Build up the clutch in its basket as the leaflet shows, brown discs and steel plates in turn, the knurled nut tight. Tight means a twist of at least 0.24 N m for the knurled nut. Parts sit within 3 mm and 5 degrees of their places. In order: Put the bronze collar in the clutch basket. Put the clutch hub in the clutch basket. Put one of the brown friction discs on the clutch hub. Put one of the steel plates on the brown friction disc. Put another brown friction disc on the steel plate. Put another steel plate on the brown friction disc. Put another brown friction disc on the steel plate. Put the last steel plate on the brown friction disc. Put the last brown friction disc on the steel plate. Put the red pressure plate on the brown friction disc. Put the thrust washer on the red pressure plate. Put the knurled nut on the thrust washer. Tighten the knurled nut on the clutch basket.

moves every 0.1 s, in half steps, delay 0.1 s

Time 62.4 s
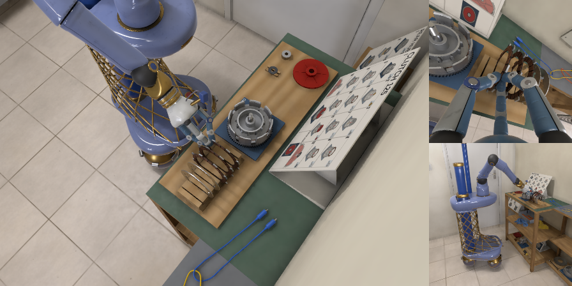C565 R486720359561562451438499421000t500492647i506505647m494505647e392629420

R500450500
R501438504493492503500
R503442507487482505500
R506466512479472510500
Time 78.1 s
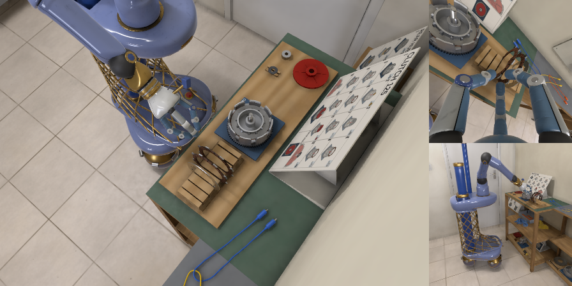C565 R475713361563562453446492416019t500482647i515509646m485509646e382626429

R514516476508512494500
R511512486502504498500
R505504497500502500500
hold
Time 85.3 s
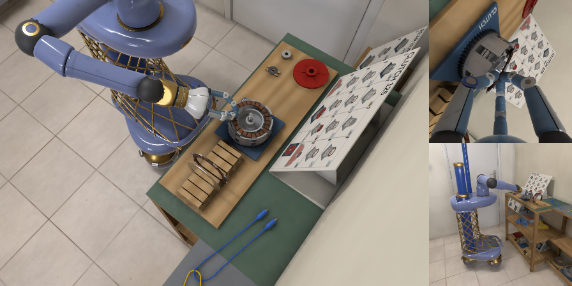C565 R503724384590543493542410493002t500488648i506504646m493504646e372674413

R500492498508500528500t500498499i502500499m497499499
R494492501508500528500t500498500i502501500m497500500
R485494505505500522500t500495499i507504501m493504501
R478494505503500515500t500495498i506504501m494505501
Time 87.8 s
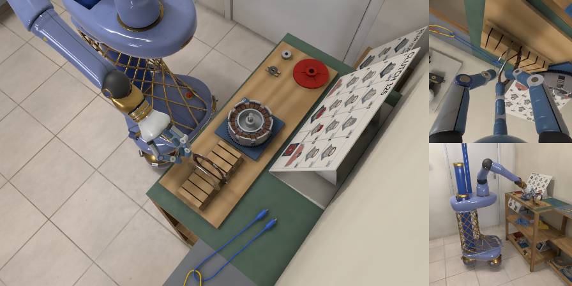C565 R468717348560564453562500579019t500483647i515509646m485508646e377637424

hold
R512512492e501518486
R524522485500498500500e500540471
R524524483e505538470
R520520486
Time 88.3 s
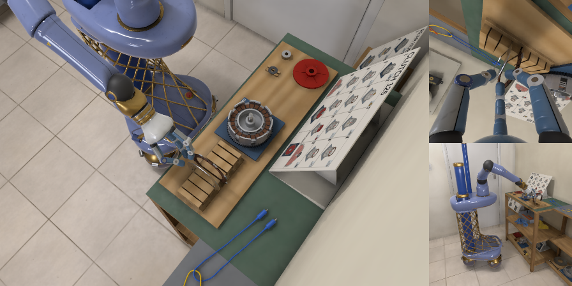C565 R471720346561564453561500579019t500483647i515509646m485508646e377641421

R512512492
hold
hold
R498498500
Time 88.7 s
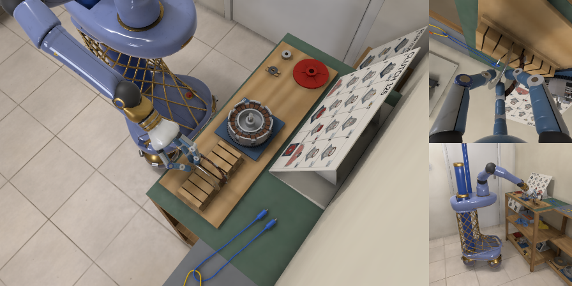C565 R474723344561564453561499579019t500483647i515509646m485508646e378645417

hold
hold
Rt500511499i490494499m508496500
Rt500518495i489493498m512494498
hold
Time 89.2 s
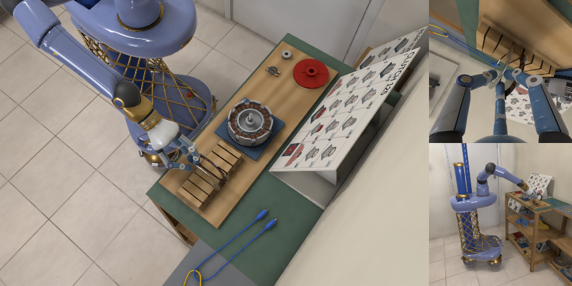C565 R474723344561564453561500579010t500488646i511507646m487507647e378645418

Rt500514493i493495497m509495496
Rt500519488i491492494m510491493
Rt500521487i488488491m513487490
Ri486485489m514483488
Ri487483488m513481487
Ri487481487m512479487
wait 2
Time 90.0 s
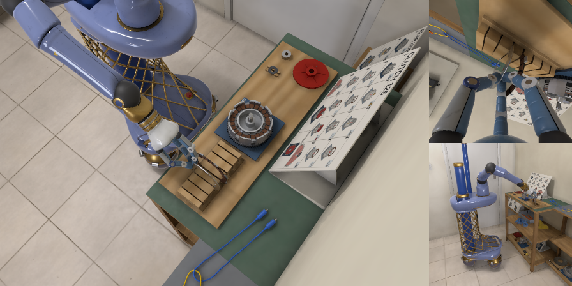C565 R474723344561564453561500579000t500494646i506505646m494506646e378645417

R500474500
R498446498e500470518
R495430495503506495500e479492522
R487426487509512486500
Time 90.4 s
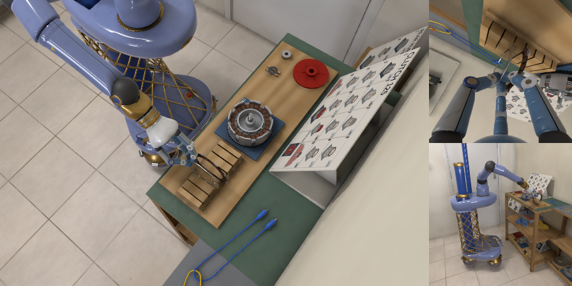C565 R473717344561564453561500579000t500493646i506505646m494505646e379641420

R477428476519524471500
R472438471525534461500
R478456481529536455500
R487474493531534454500
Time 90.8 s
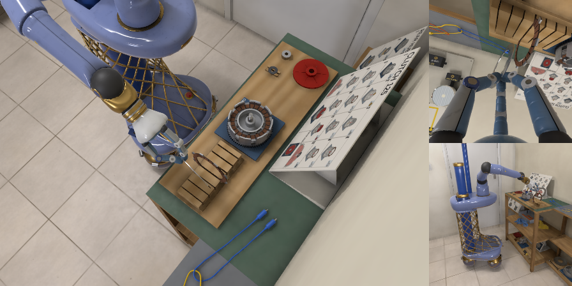C565 R469701339564559450572477565000t500493646i506505646m494505646e371644424

R494482499533534452500
R496484499533532452500
R496484501533530452500
R497486505533528452500
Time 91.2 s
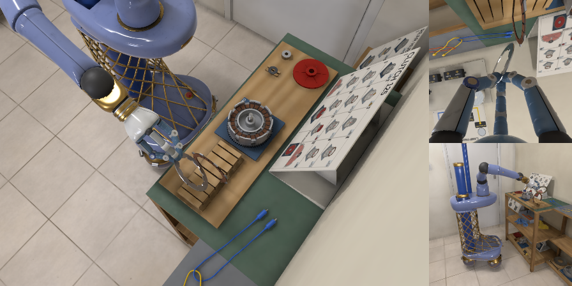C565 R467696338570548447570438535000t500493646i506505646m494505646e368644427

R518494529534518457500
R541502554531506462500
R554510570526498469500
R560516577522492476500
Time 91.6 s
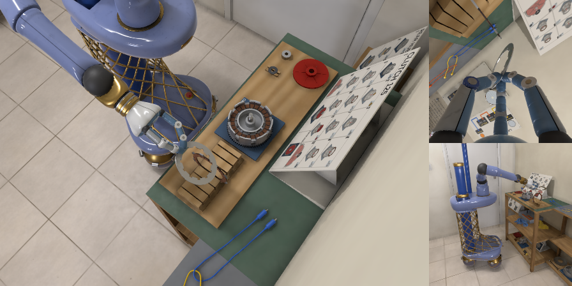C565 R471694344576538447548412506000t500493646i506505646m494505646e366646429

R564516580519488480500
R564518580517488481500
R562522578516488485500
R559528573513486489500
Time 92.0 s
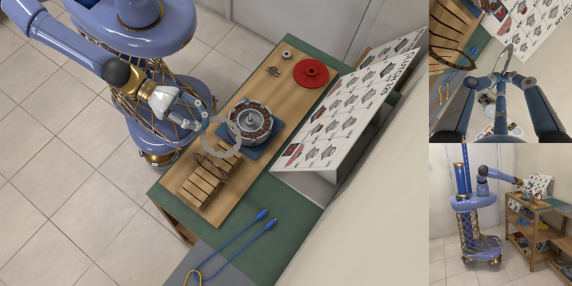C565 R485698362585532458533406494000t500493646i506505646m494505646e366649427

R554534568508486494500
R552538561503486497500
R547544554500486498500
R537550543500488500500
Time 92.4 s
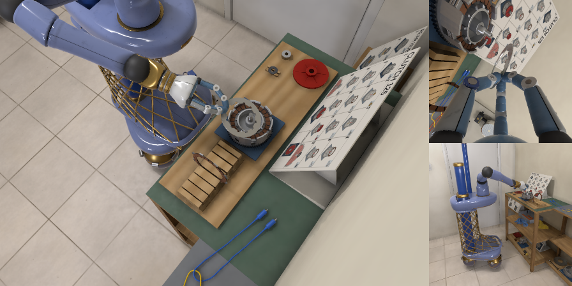C565 R497705378590530469528404491000t500493646i506505646m494505646e371653420

R523548526500492500500
R511542513
R503524503
hold
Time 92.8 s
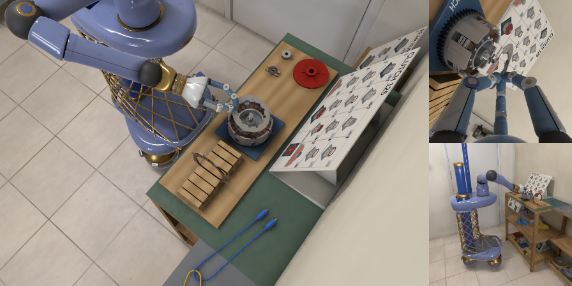C565 R503716384592529474528404492000t500493646i506505646m494505646e375660414

R500500500
hold
hold
hold
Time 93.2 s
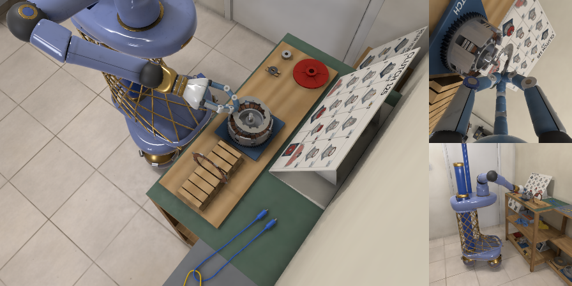C565 R503717384592529474528404492000t500493646i506505646m494505646e375660413

hold
R500514502501500496500
R499528504499500494500
R500530502
R500528500
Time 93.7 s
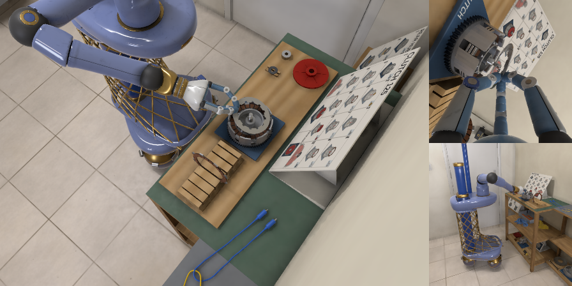C565 R503720384593527474526404492000t500493646i506505646m494505646e374665413

R500516500
hold
hold
hold
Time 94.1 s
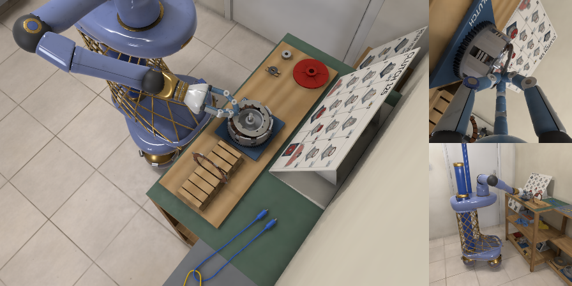C565 R503724384593526474525404492000t500493646i506505646m494505646e374669412

R502500498505498513500t500511494i499499499m501499499
R505498497508498527500t500499500i499500500m501500500
R509496498509500533500i501500500m499500500
R506496499511502533500t500498500i501499499m499499499
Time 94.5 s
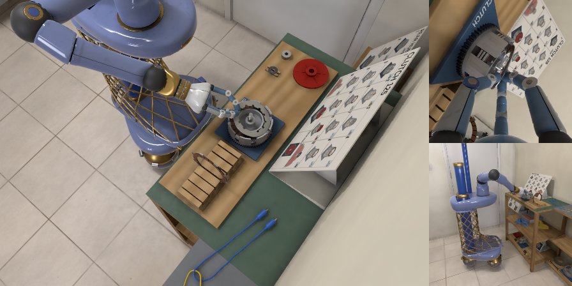C565 R504724384589540476538408489003t500492646i507507646m493507647e379658411

R500494500509500533500t500499499i502500499m498500499
R494492501509500533500t500498500i503501500m497500500
R487492503509500525500t500493499i507503500m492503500
R480492506505502515500t500492500i506502501m493502501
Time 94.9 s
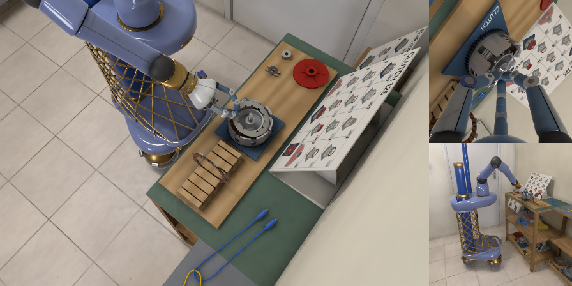C565 R503724385575563480560422482009t500487646i510507646m490507646e396631416

R465486502506506508500t500492500
R457480500510512500500t500497501
R451476489520526494500t500501500
R452476479529538488500t500502500
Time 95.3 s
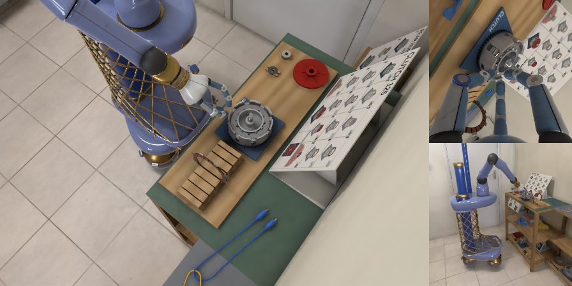C565 R493720384572566478558425468020t500481647i514508646m485509647e390627423

R450478474534542487500
R451478472534542485500
R455480471532542485500
R460484470532542485500
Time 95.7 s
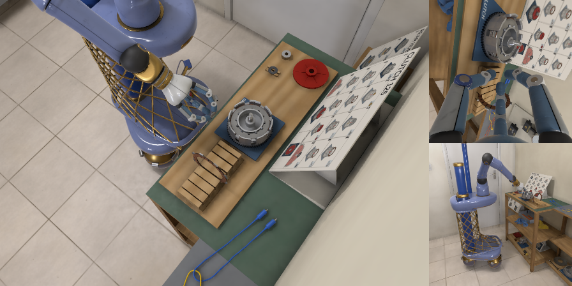C565 R484715379571565472537432437019t500482646i514508646m485509647e383627428

R469490466532544485500
R477494464533544483500
R482498463531542482500
R482498463531542482500
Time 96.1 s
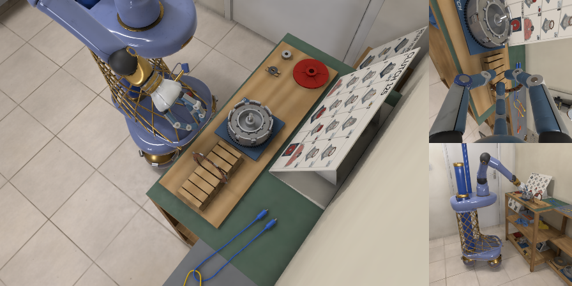C565 R477714370568564464500451413019t500482646i515508646m485509647e381626431

R484498463531542480500
R483498465529542480500
R482496463529544480500
R484496463530544478500
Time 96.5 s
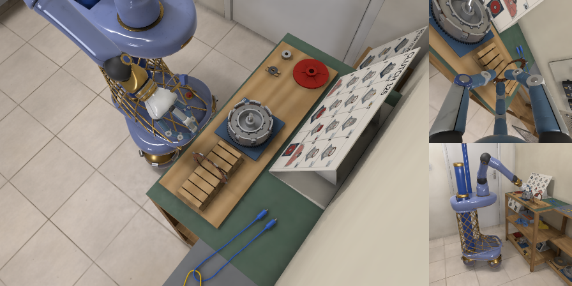C565 R473713362565563458469472409019t500482646i515508646m485509647e381626430

R484500463526540477500
R485502466523536479500
R501508469516526485500
R514516476508514494500
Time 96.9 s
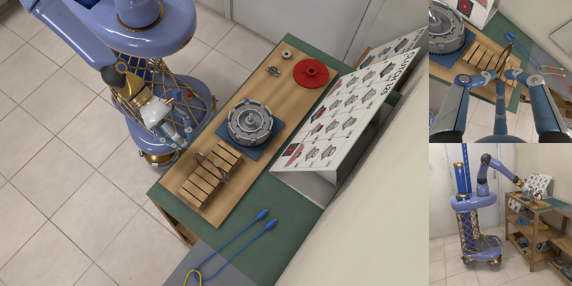C565 R470713354562562452441497419019t500482646i515508646m485509647e381628429

R511514486
hold
R500500500500500500500
hold
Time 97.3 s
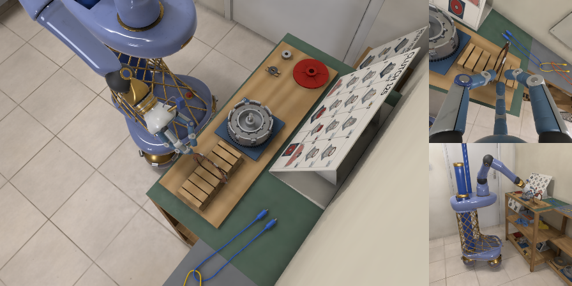C565 R472715352562562451438500422019t500482646i515508646m485509647e383630425

hold
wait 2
R512510494498500502500
R523520487
R526524483498500502500
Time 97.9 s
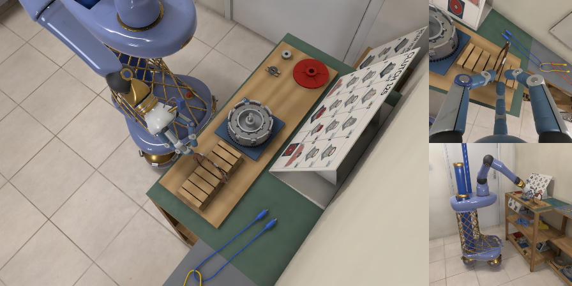C565 R473716351561561451438499422019t500482646i515508646m485509647e383631424

R522520486
R512510492
R503502497
hold
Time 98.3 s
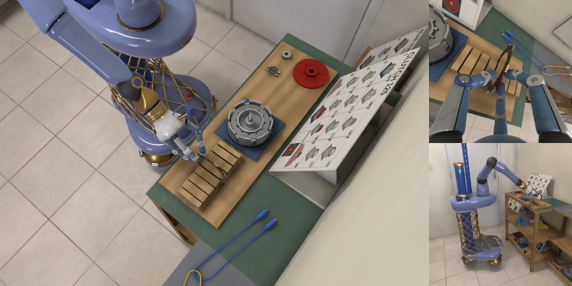C565 R478720348561561450438498422019t500482646i515508646m485509647e386634419

hold
Rt500511499i491495499m510494499
Rt500517496i489494498m511493498
hold
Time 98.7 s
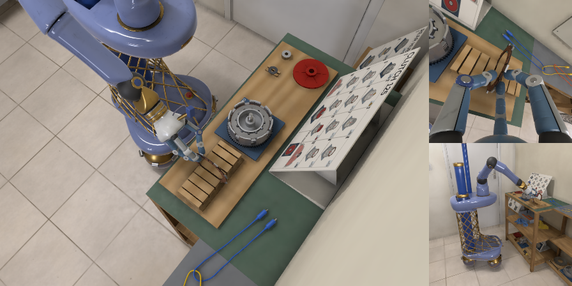C565 R477721348561561450438498422010t500488646i511507646m489507647e386634419

Rt500513494i492495497m508495496
Rt500519490i491491494m510491493
Ri488487491m513487490
Ri487483488m514483487
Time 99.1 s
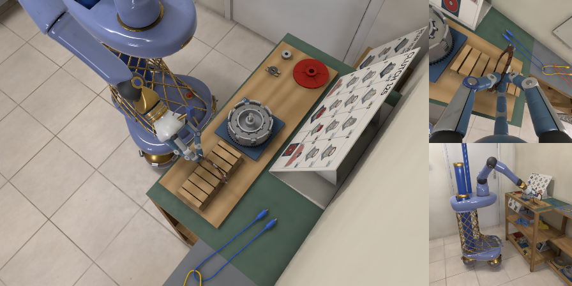C565 R477720348561561450438498422002t500493646i506507647m493507646e386634419

Ri487480487m513481487
Ri488479487m512480487
hold
hold
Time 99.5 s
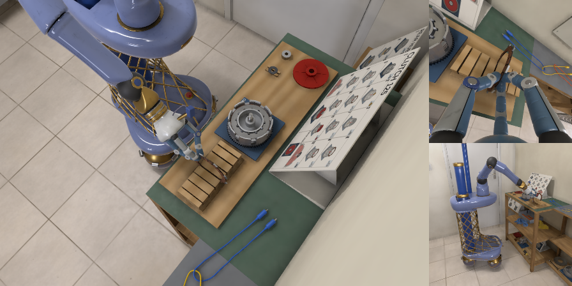C565 R477720348561561450438498422000t500492647i506505646m494505646e386634419

R500474500
R500448500500498500500
R503438507495492503500
R508444512488484506500
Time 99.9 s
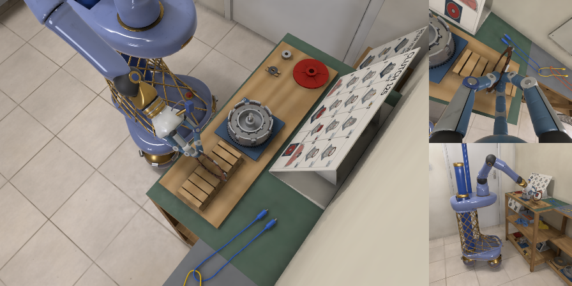C565 R478713348562561451439497421000t500491647i506504646m494504646e388629422

R515466524479472510500
R520490531471462512500
R523498534464458512500
R523500536462458512500
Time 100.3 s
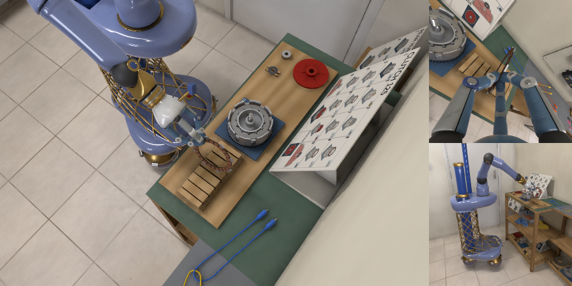C565 R482707355569557455464473410000t500491647i506504646m494504645e384628426

R522500538463458510500
R523500536463458510500
R523500536461460510500
R523500536459462507500
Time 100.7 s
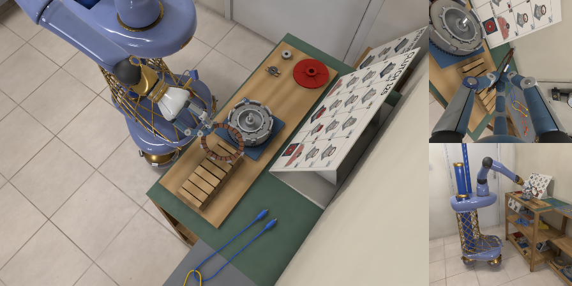C565 R487707364577551462496445416000t500490647i506504646m494503645e378636424

R523502536460464505500
R523504534462466506500
R523506532464466504500
R524508530467468503500
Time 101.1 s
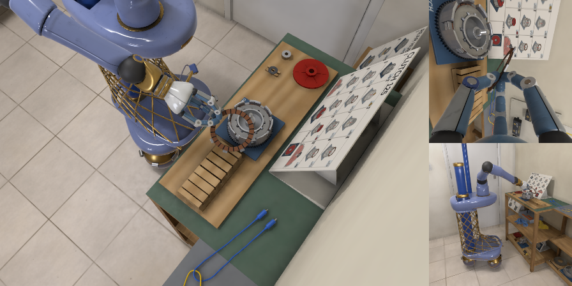C565 R492707371584545469516425436000t500490647i506503646m494503645e374642423

R522508528469470503500
R522510530469470503500
R522510530467470501500
R522512528467472499500
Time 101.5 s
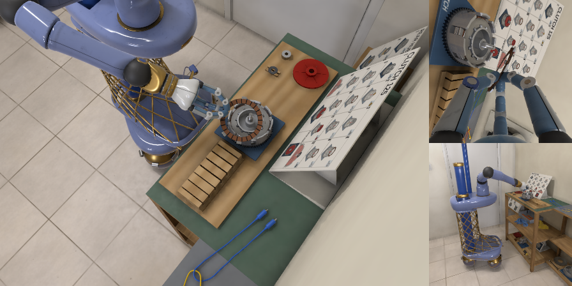C565 R497709378589540478530412462000t500490647i506503646m494503645e371652420

R523518526468474497500
R523524526470476497500
R514532518482484500500
R508538508492494500500
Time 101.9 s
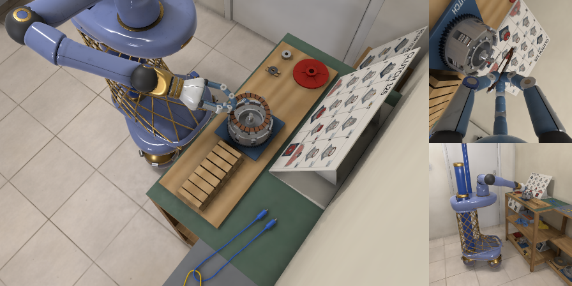C565 R502713384593534487533406490000t500490647i506503646m494503645e370666416

R503526503498498500500
hold
hold
hold
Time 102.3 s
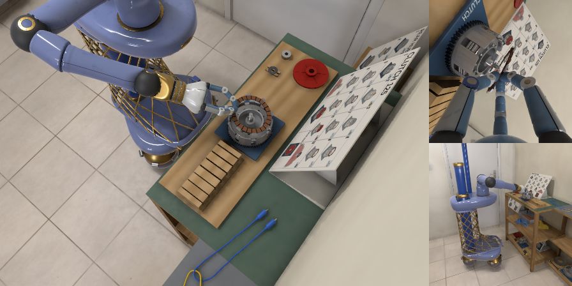C565 R503717384593534488533406492000t500490647i506503646m494503645e370672415

hold
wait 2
R502510498499498504500
R502522498499496506500
R502526500501498504500
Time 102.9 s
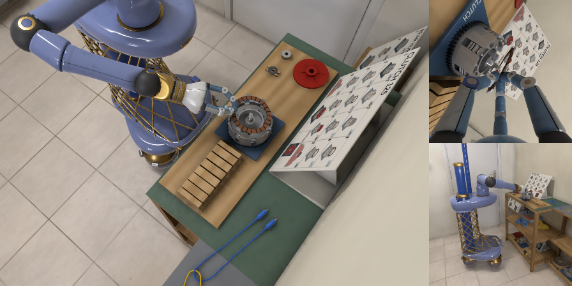C565 R503719384593536489535407493000t500490647i506503646m494503645e371672414

R500524502
R500516502
R500506500
hold
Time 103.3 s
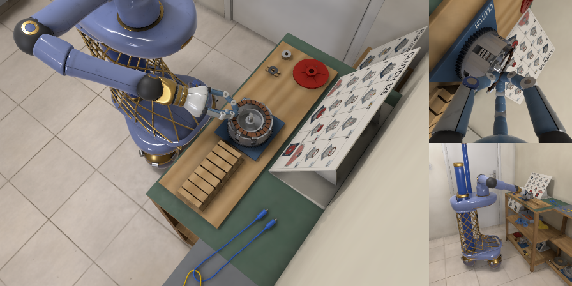C565 R503723384592537489536407492000t500490647i506503646m494503645e372674414

hold
R502500498502500511500t500515492i498499499m502499499
R502500498506500520500t500505498i499500500m501500500
R504498499507500524500t500499500i500499500m500499500
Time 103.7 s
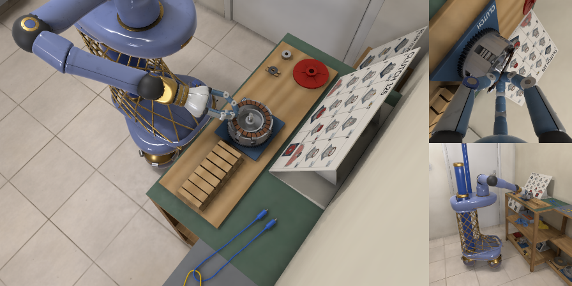C565 R503724384590542490541409491001t500491647i506505646m494505646e373670413

R505496497507500524500t500497500i501498499m499498499
R502494498507500524500t500498500i502499499m498499499
R494492501505500522500t500498499i502500499m498500499
R487492505504500519500t500495499i505503500m494502500
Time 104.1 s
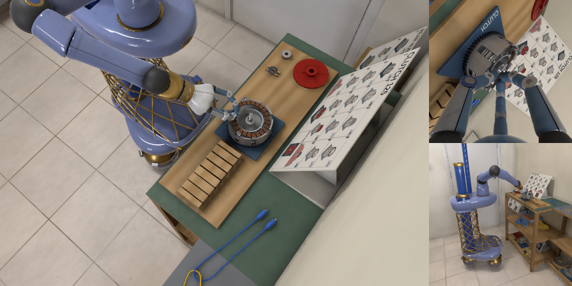C565 R503724384581558492557419487005t500487648i508505646m492505645e383651411

R482494506505500515500t500490499i511506501m489506501
R485496505t500488499i512506501m488506501
R489496502t500493499i508505501m492505501
R494498501t500498500
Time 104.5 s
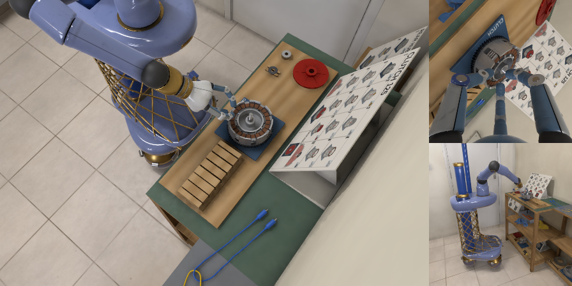C565 R500723385576565494564424485028t500476647i518510646m482510646e386642414

Rt500501500
Ri501500500
hold
R500494502t500498500i503501500m497502500
R497472505500500502500t500492500i508504500m493504500
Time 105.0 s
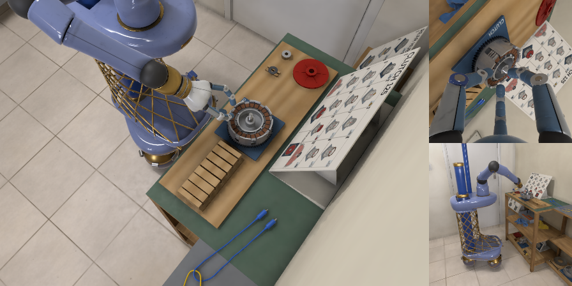C565 R499723385576565494564424485031t500476647i520512647m480512646e386642414

R495450515501502504500t500492500i508505500m493504500
R509444541502508511500
R532452565504514517500m497502500
R560474569509516523500
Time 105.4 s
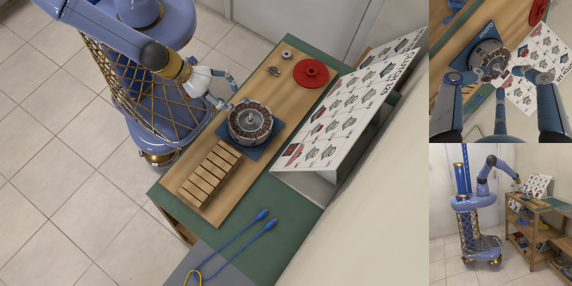C565 R501712394570571490569430480048t500468647i528516647m473516646e394623424

R579496559512514527500
R589508549514514530500
R593510544514514530500
R593510544512514529500
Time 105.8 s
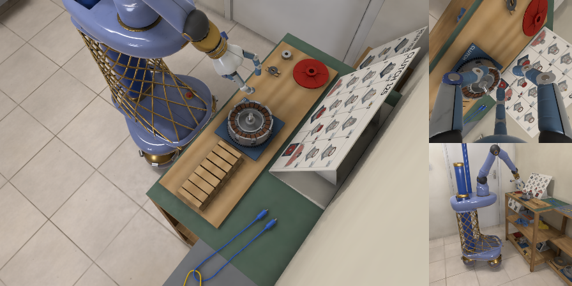C565 R520713405551585492579449465049t500468647i528517647m472516646e428609433

R595512544511514531500
R596512546509514531500
R594514546507514530500
R592516546507516530500
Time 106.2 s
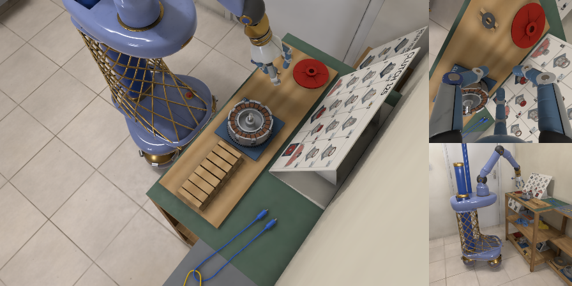C565 R540716415530595495583472452049t500468647i529517647m472516646e456613437

R595516544507516530500
R595518544507516530500e613582507
R589524543506514528500e609594515
R574536537501510521500e592588521
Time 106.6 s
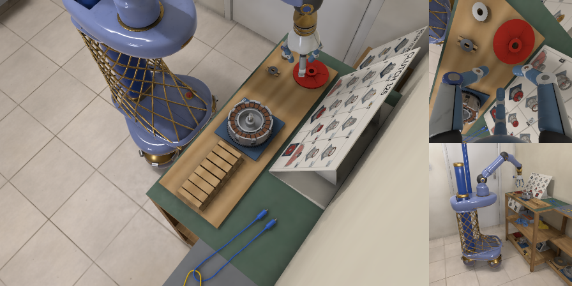C565 R558720424508600500581493442049t500468647i529517647m472516646e475625437

R556548531499506512500
R536548521499504504500
R522540511
R509522504
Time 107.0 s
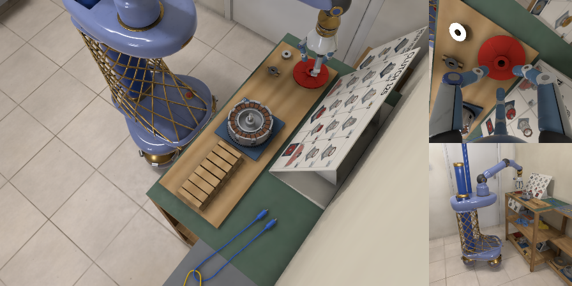C565 R568730430499600500579501438049t500468647i529517647m472516646e491643442

hold
hold
hold
hold
hold
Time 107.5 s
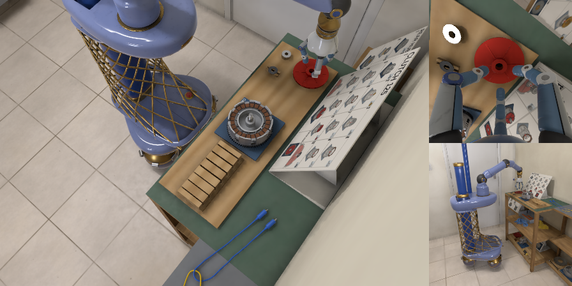C565 R569732430500600500579500439049t500468647i529517647m472516646e493644442

hold
R499522506500498500500
R497542512
R498544510
R497536503
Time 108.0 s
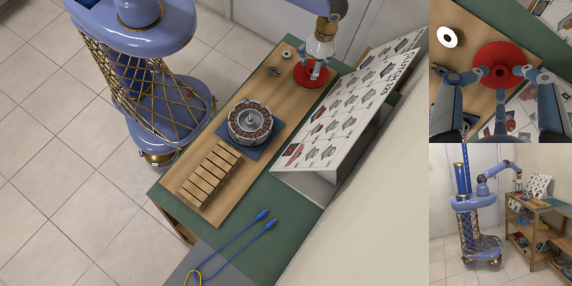C565 R569738432500600500579500439049t500468647i529517647m472516646e493646442

R498520500
hold
hold
R500502500t500506500i495497500m504497500
Rt500511500i490495500m509494500
